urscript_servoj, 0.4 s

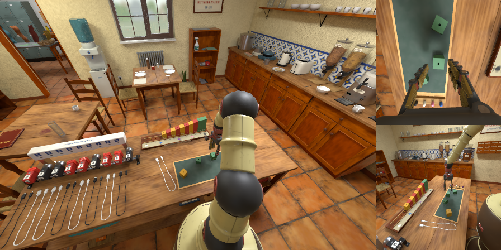R joints 47 15 37 92 0 36 61, 401 -394 112, 0 0 -100, 95 -30 0, 58. Torso joints 250. Base. Camera 41 136 947, 58 -45 -68, -61 -79 0
servoj([0.8162, 0.2612, 0.6507, 1.5979, -0.0007, 0.6307, 1.0608])
rq_move(143)
set_torso([0.250])
set_base([0.000, 0.000, 0.0000])

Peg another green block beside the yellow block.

servoj([0.8158, 0.2676, 0.6528, 1.5951, -0.0012, 0.6276, 1.1538])
